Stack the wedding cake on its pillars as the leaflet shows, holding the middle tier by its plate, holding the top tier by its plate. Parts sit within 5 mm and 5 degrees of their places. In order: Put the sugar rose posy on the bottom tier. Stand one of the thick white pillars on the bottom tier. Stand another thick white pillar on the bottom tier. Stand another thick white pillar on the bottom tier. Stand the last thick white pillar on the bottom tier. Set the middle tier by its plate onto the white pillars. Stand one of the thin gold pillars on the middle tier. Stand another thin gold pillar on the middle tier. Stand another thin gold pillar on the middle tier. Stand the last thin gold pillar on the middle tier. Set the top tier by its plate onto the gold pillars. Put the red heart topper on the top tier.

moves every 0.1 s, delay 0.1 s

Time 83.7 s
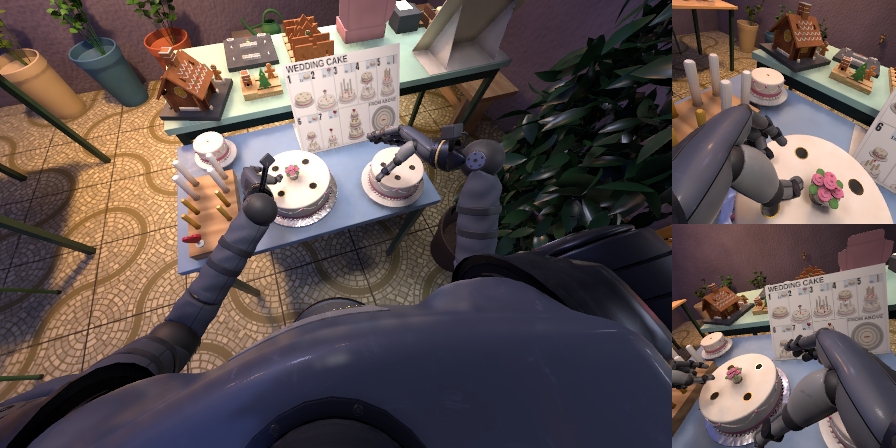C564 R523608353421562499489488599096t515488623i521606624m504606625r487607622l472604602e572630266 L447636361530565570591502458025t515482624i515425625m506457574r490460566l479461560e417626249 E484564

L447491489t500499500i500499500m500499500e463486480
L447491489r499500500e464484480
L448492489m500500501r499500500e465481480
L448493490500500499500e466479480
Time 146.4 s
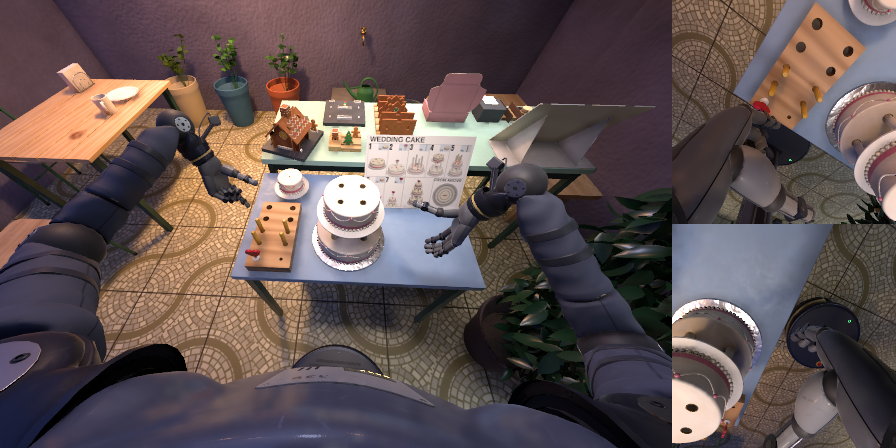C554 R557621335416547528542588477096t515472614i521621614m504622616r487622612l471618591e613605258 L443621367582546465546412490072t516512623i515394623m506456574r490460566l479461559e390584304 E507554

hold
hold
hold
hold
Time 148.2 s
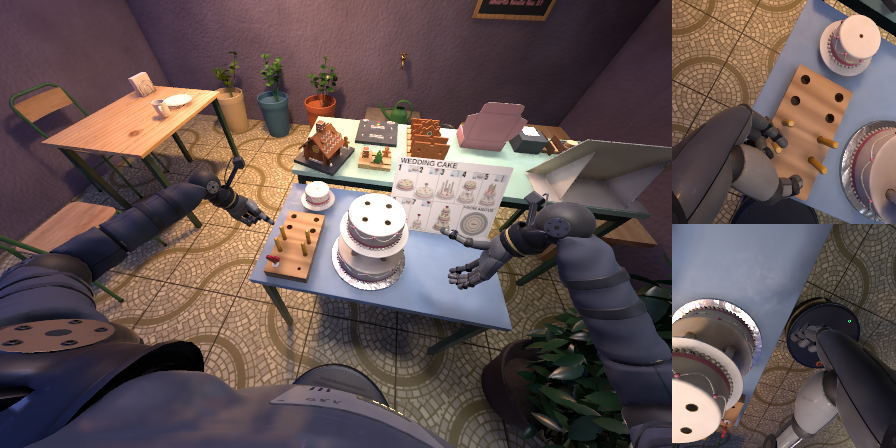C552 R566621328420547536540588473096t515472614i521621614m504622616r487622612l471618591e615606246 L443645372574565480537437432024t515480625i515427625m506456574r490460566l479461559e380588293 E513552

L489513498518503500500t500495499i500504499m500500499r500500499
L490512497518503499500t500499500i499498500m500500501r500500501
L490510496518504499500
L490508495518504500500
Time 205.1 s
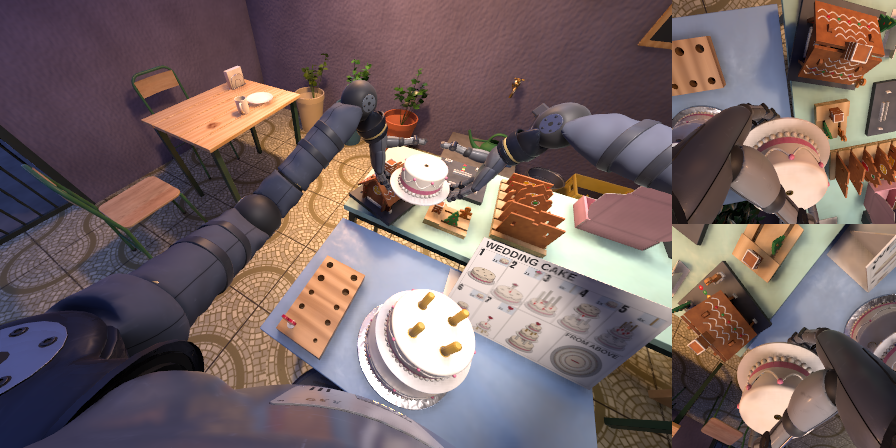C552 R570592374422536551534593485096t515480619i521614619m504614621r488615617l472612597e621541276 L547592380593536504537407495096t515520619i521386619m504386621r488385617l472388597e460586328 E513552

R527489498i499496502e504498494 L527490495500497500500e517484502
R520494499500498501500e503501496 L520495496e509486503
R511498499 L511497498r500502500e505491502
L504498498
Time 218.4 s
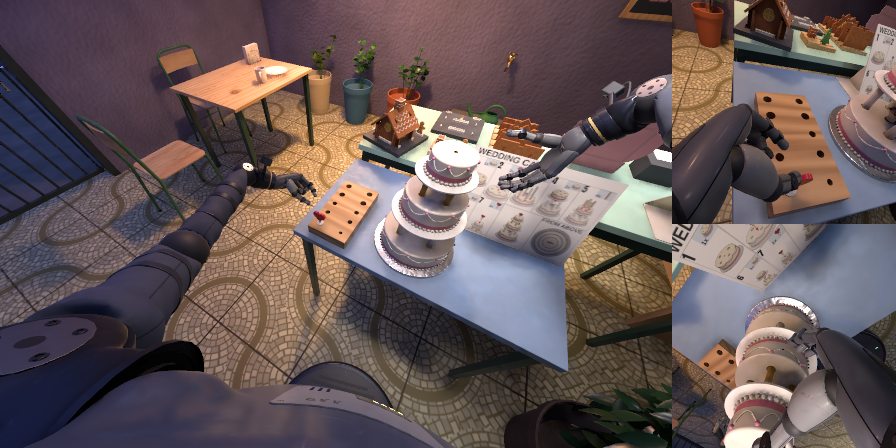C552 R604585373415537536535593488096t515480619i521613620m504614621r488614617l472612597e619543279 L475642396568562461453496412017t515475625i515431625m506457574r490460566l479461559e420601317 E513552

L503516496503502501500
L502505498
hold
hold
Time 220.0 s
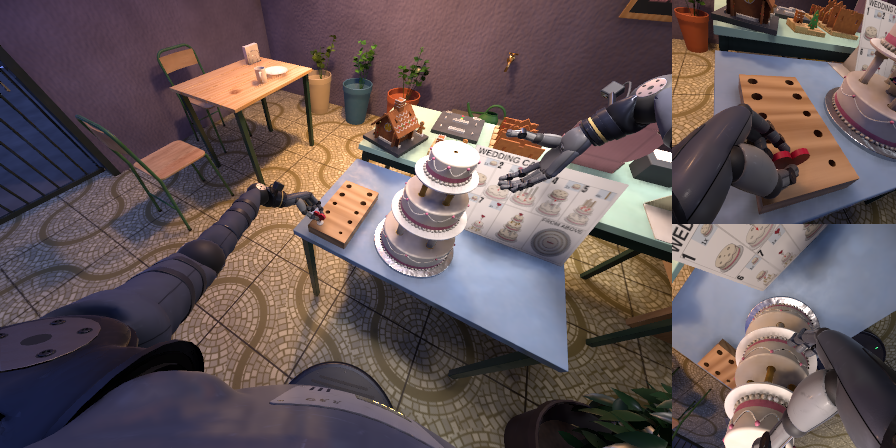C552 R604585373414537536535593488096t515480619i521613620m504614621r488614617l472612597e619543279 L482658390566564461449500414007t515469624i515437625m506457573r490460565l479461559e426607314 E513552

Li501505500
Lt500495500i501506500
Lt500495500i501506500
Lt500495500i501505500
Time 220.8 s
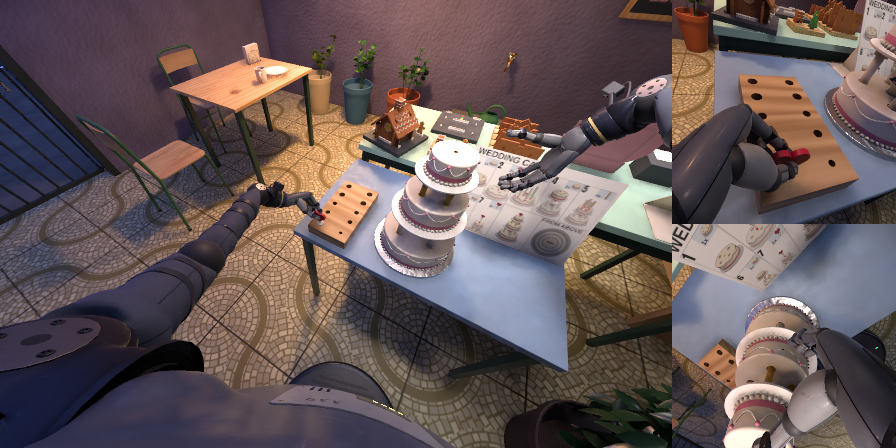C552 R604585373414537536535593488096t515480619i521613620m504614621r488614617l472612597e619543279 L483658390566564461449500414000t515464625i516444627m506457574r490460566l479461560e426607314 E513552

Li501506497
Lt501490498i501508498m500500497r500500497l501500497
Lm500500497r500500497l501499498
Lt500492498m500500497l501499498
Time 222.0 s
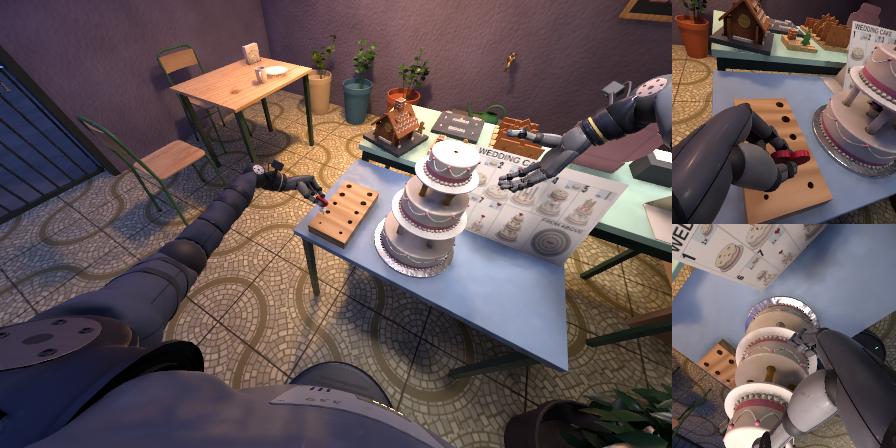C552 R604585373414537536535593488096t515480619i521613620m504614621r488614617l472612597e619543279 L487636389566565461449500414000t515463625i517445626m506456565r490459558l479459552e418605312 E513552

L526454495
L526454495
L526454495
L527454495
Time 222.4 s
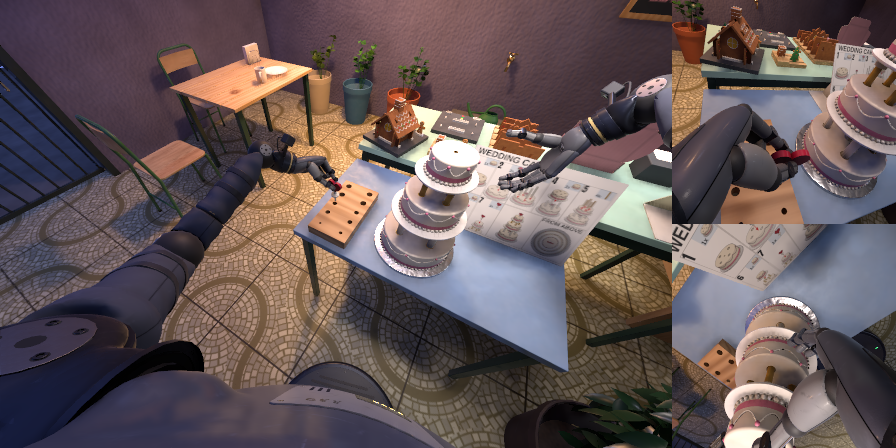C552 R604585373414537536535593488096t515480619i521613620m504614621r488614617l472612597e619543279 L498616387566565461449500414000t515463625i517445626m506456565r490458558l478458552e417601315 E513552

L527455495
L527455495e509482516
L528455495
L529456495
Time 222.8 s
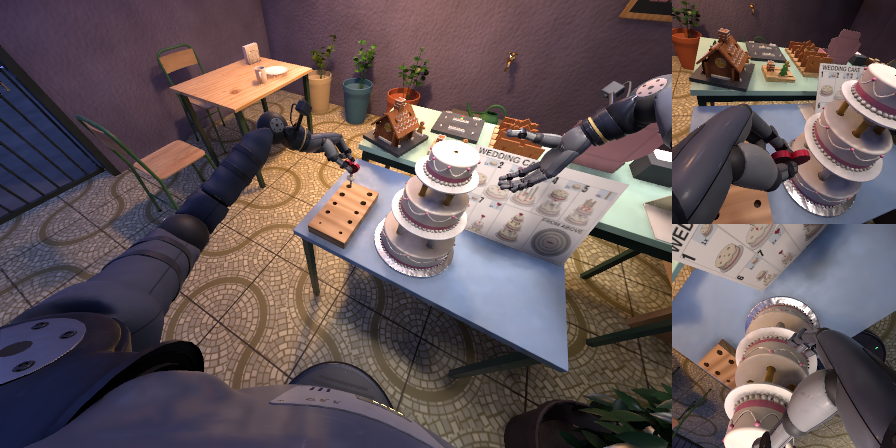C552 R604585373414537536535593488096t515480619i521613620m504614621r488614617l472612597e619543279 L508599385566564461449500414000t515463625i517445626m506456565r490458558l478458552e420595321 E513552

L531458494
L534460493
L537462493
L538464493
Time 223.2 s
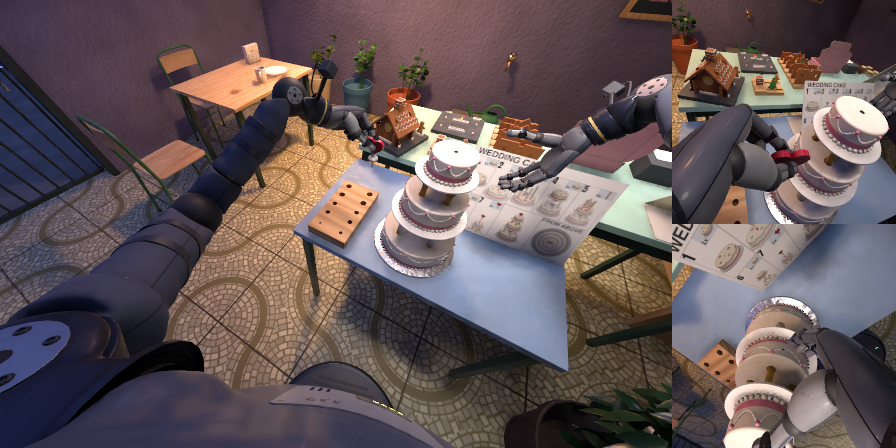C552 R604585373415537536535593488096t515480619i521613620m504614621r488614617l472612597e619543279 L524579382566564461449500414000t515463625i517445626m506456565r490458558l478458552e429586328 E513552

L540467493
L542470492
L544472491
L546475491
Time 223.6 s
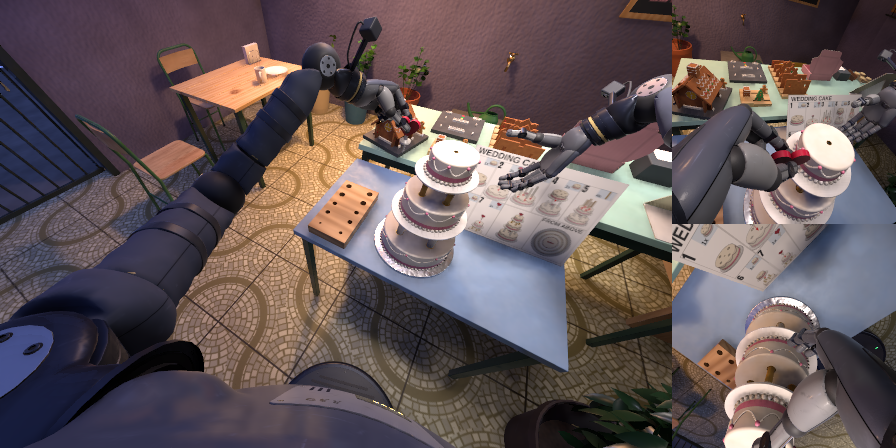C552 R604585373415537536535593488096t515480619i521613620m504614621r488614617l472612597e619543279 L541565379566564460448500414000t515463625i517445626m506456565r490458558l478458552e442578333 E513552

L547478491
L548482491
L547488491
L535500493
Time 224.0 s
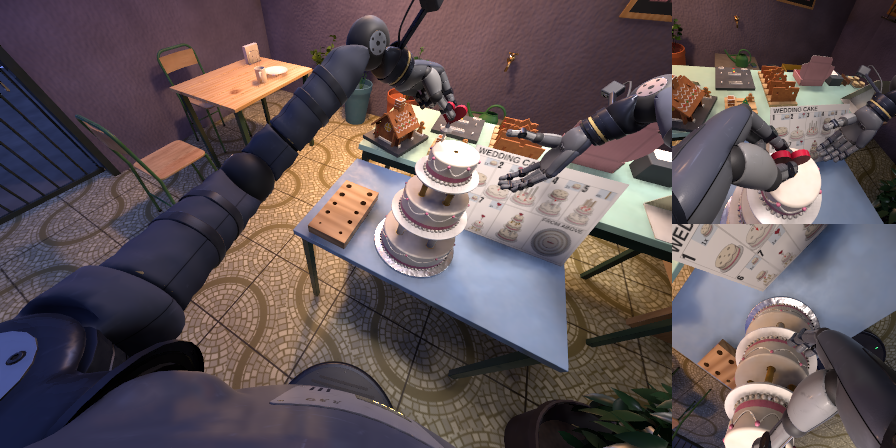C552 R604585373415537536535593488096t515480619i521613620m504614621r488614617l472612597e619543279 L562556375565564460448500414000t515463625i517445626m506456565r490458558l478458552e458568334 E513552

L520511496e511501497
L507511499
L501504500t503491497r499499499
hold
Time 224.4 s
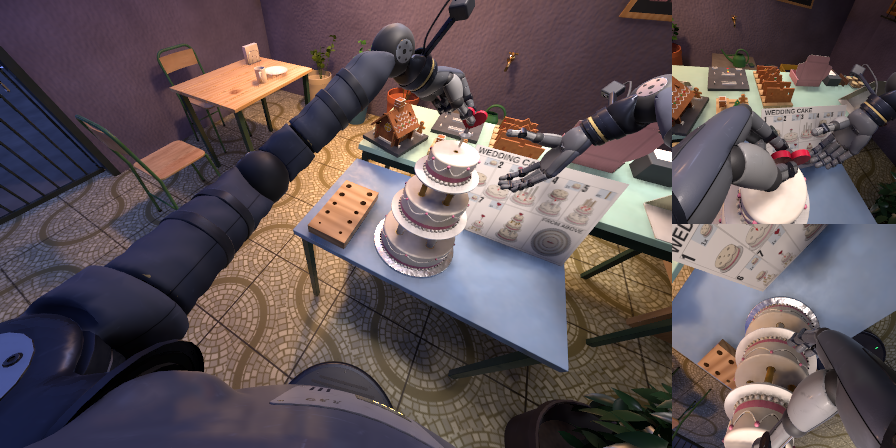C552 R604585373414537536535593488096t515480619i521613620m504614621r488614617l472612597e619543279 L570559374566564461449500414000t515463625i517445626m506456565r490458558l478458552e465567333 E513552

hold
hold
hold
L498501501500498500500
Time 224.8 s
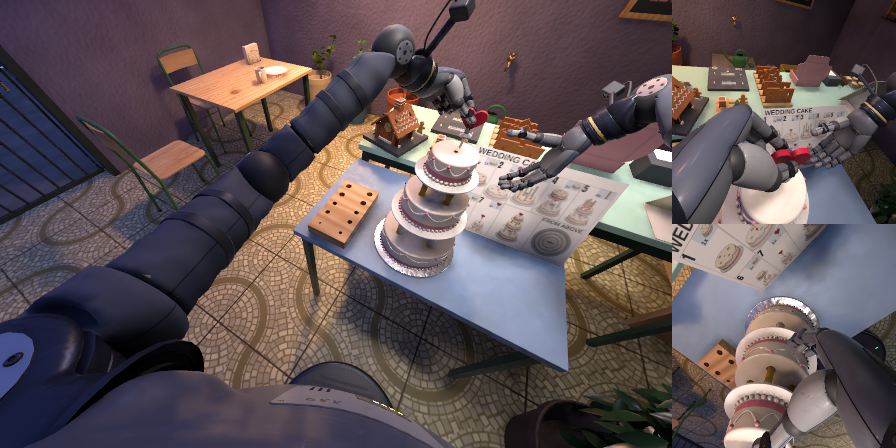C552 R604585373414537536535593488096t515480619i521613620m504614621r488614617l472612597e619543279 L570559374566564461449500414000t516463625i517445626m506456565r490458557l478458552e465567333 E513552

L498503500500496500500
L498505500500494500500
L499505499500495500500
L499506500
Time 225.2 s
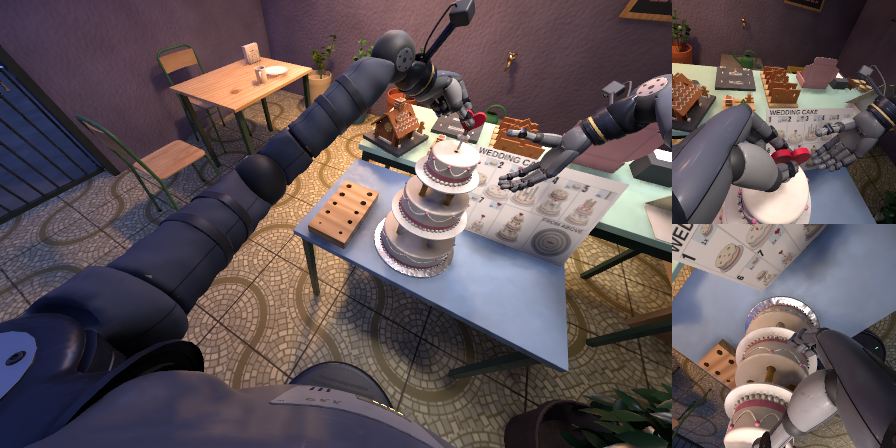C552 R604585373414537536535593488096t515480619i521613620m504614621r488614617l472612597e619543279 L569561374568564465454500411000t516463625i517445626m506456565r490458557l478458552e464568333 E513552

L500506500
L500506500
L500505499
Lt501492497
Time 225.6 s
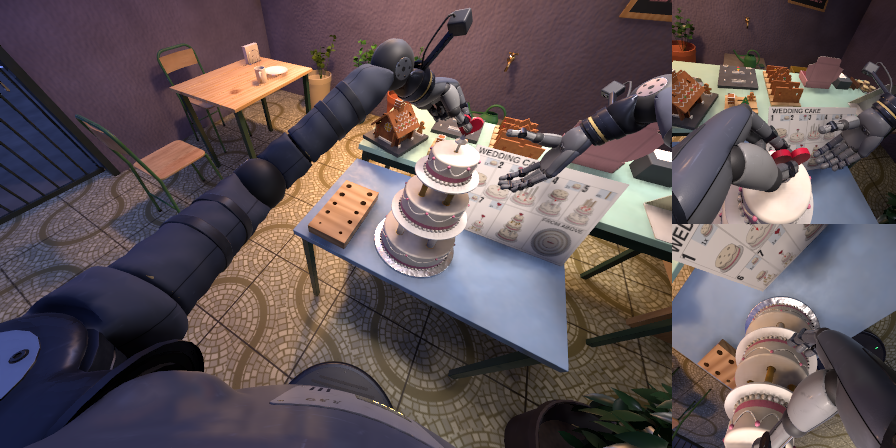C552 R604585373414537536535593488096t515480619i521613620m504614621r488614617l472612597e619543279 L569563374568564466455500411000t516463625i517445626m506456565r490458557l478458552e463570333 E513552

hold
hold
L500500500
L500501500
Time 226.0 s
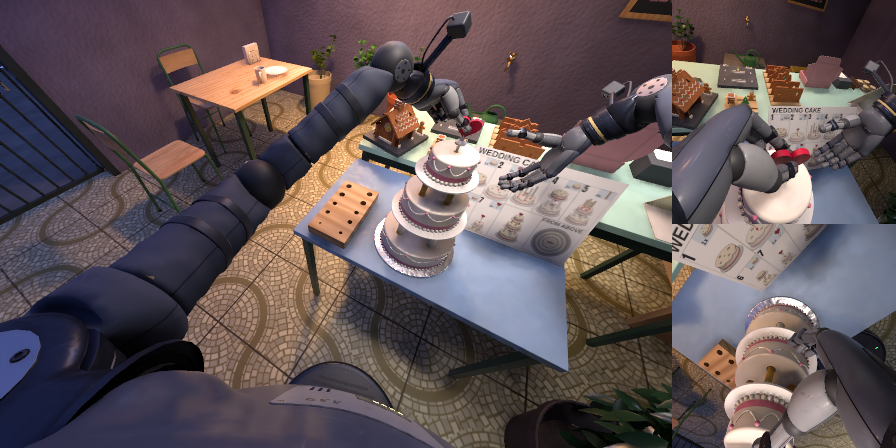C552 R604585373414537536535593488096t515480619i521613620m504614621r488614617l472612597e619543279 L569564374568564466455500411000t516463624i517445626m506456565r490458557l478458552e463571333 E513552

L500506500
L500512500
L499514499500499500500
L499511499t500494499i500506498
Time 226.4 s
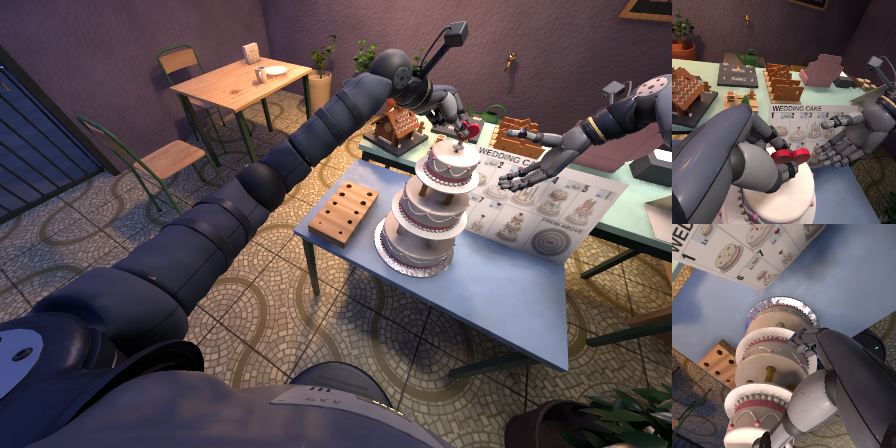C552 R604585373414537536535593488096t515480619i521613620m504614621r488614617l472612597e619543279 L570567374568564466455500411000t516463624i517445626m506456565r490458557l478458552e463573333 E513552

L499506500t500498500i500502500
Lt500501500i500499500
L500500500t500502500i500498500
Lt500503499i500497499
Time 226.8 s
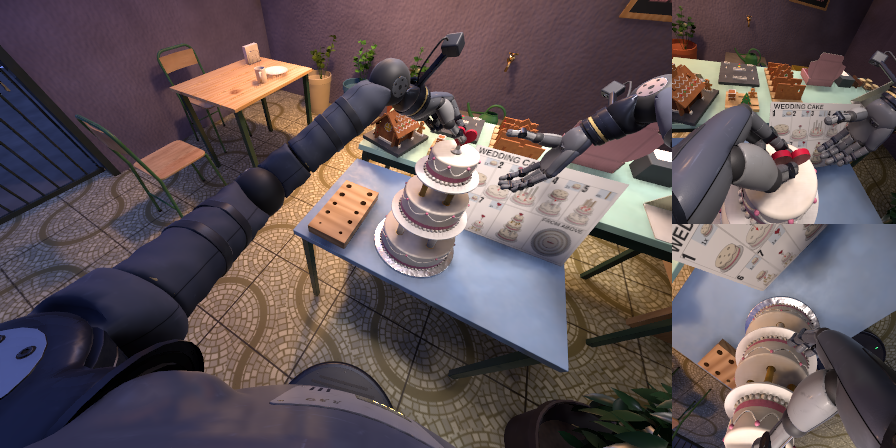C552 R604585373414537536535593488096t515480619i521613620m504614621r488614617l472612597e619543279 L569569374569564466456500410000t516464625i516444627m506456565r490458557l478458552e462575332 E513552

Lt501504500i500495500
Lt500507500i499491500m500499503r500500503l500502504
Lt500505500i499493500m500499504r500500504l500501503
Lt499503500m500501507r500500504l500502505
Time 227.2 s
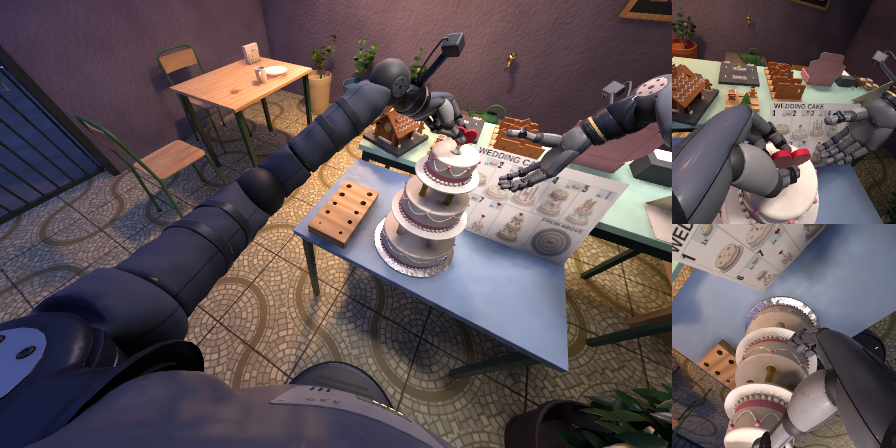C552 R604585373414537536535593488096t515480619i521613620m504614621r488614617l472612597e619543279 L569569374569564466456500410009t516470625i516437626m506455566r490458559l478460554e462575332 E513552

Lm500502505r501503504l501501504
Lm500501504r500502504l501501503
Lr500501503
Lm500500502r500500502l500500501
hold
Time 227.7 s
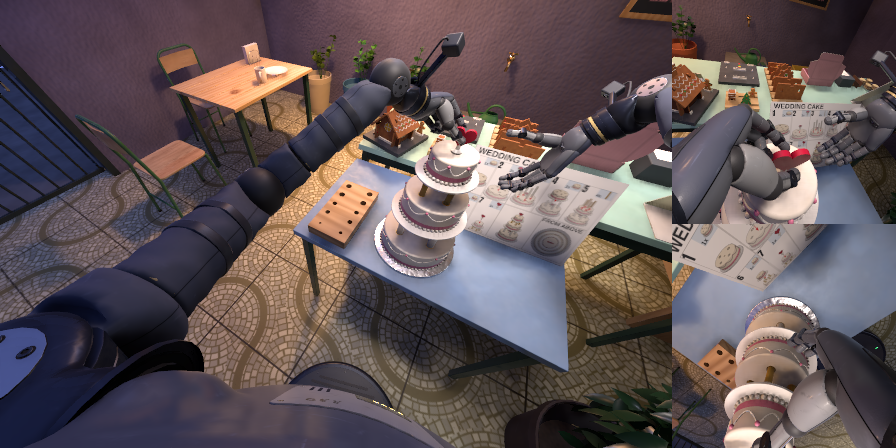C552 R604585373414537536535593488096t515480619i521613620m504614621r488614617l472612597e619543279 L569569374569564466456500410012t515472625i516434626m507456573r490460565l479461559e462575332 E513552

hold
L492491503t500504500i499496500
L485481507
L482473509t500503500
L483469508500501500500
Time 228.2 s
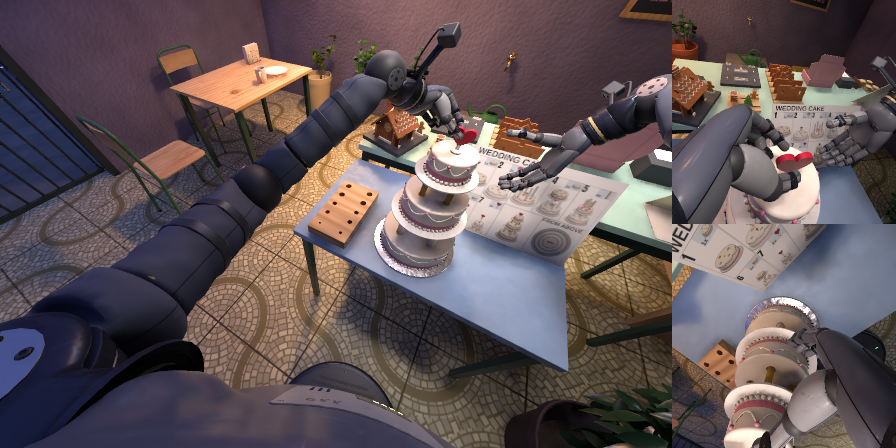C552 R603585373414537536535593488096t515480619i521613620m504614621r488614617l472612597e619543279 L566565375569564466456500410016t515475625i515432626m507457574r490460566l478461559e460573333 E513552

L485463507
L488459506
L491464504e497473504
L493473502e499481502
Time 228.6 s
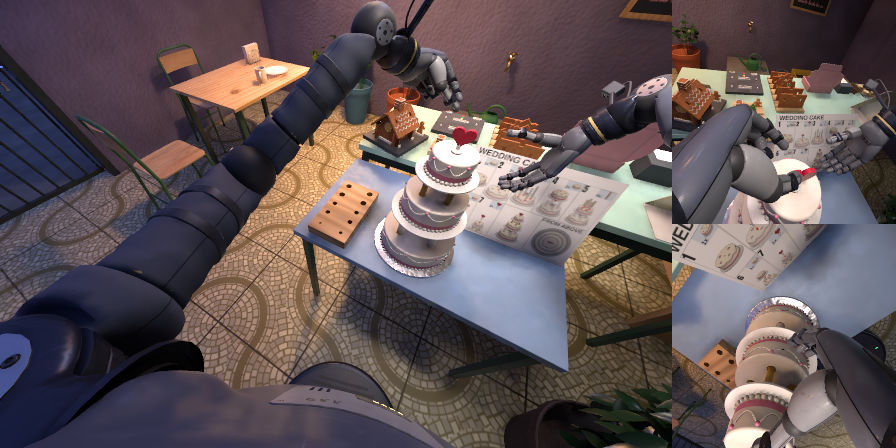C552 R604585373414537536535593488096t515480619i521613620m504614621r488614617l472612597e619543279 L560550379569564466455500411017t515476625i515430626m507457574r490460566l478461559e460564335 E513552

L496486502e500491500
hold
L500500500
hold
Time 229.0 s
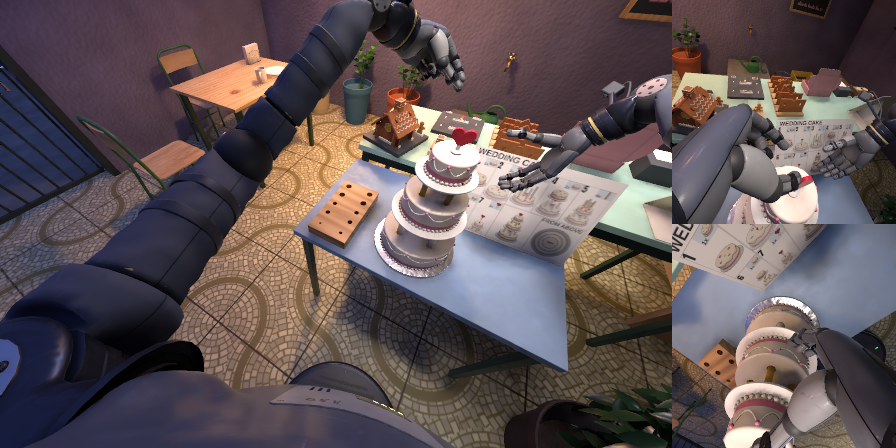C552 R604585373415537536535593488096t515480619i521613620m504614621r488614617l472612597e619543279 L558543379568564466455500411017t515476625i515430626m507457574r490460566l478461559e459558336 E513552

hold
hold
L500500500
hold
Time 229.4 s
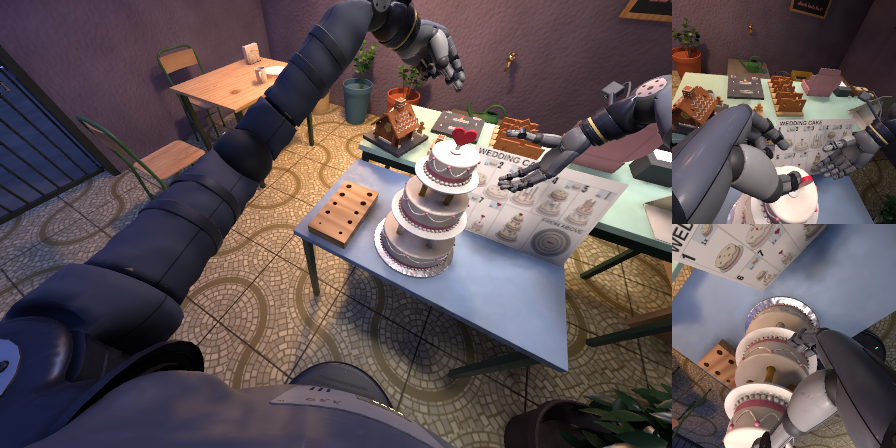C552 R604585373414537536535593488096t515480619i521613620m504614621r488614617l472612597e619543279 L558543379568564466455500411017t515476625i515430626m507457574r490460566l478461559e459558336 E513552

hold
hold
hold
hold
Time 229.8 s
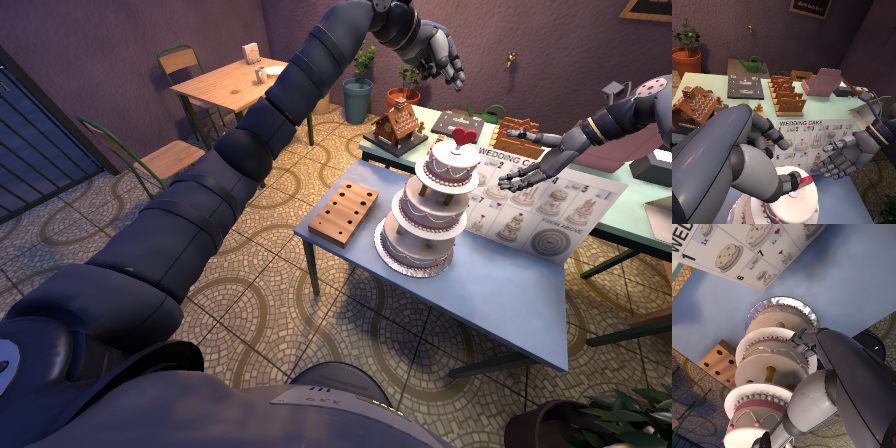C552 R604585373414537536535593488096t515480619i521613620m504614621r488614617l472612597e619543279 L558543379568564466455500411017t515476625i515430626m507457574r490460566l478461559e459558336 E513552

done
